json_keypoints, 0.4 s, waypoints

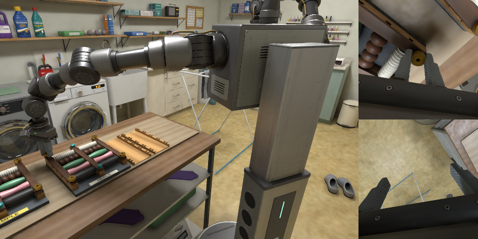R 339 -186 453, 0 0 -100, 0 100 0, 110. L 328 819 77, 0 0 -100, 61 79 0, 23. Base. Camera -610 589 582, 85 -34 -40, -36 -93 1
{"right": {"points": [338.7, -186.5, 572.9, 339.0, -251.3, 452.8, 338.9, -121.3, 453.0]}, "left": {"points": [327.5, 819.1, 197.0, 340.9, 836.5, 77.1, 314.5, 802.1, 77.0]}, "base": [0.0, 0.0, 0.000]}

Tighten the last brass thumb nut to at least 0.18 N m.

{"right": {"points": [338.7, -187.6, 572.8, 338.9, -252.3, 452.6, 338.9, -122.3, 452.9]}, "left": {"points": [327.6, 817.6, 197.6, 344.1, 817.0, 77.7, 311.7, 818.3, 77.6]}}
